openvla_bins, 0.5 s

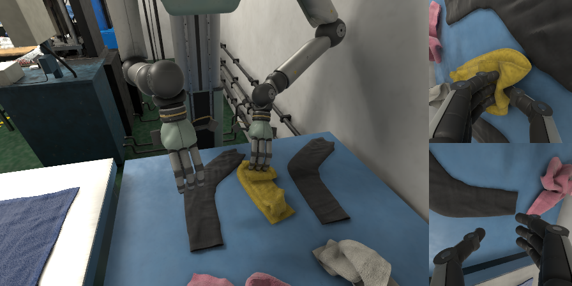R -66 85 534, 15 94 30, 32 24 -91, 50, tips 0 -35 145, 23 32 146, 0 33 147, -23 33 146. L 141 74 727, -9 100 -1, -5 1 100, 10, tips 0 14 145, 23 -11 147, 0 -14 147, -23 -13 147. Base. Camera 1378, -2 -78 -62

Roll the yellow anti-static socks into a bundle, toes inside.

128 128 128 128 128 128 101 128 128 128 128 128 128 128 128 128 128 128 128 128 128 128 128 128 128 15 128 128 128 128 128 128 128 128 128 128 128 128 128 128 128
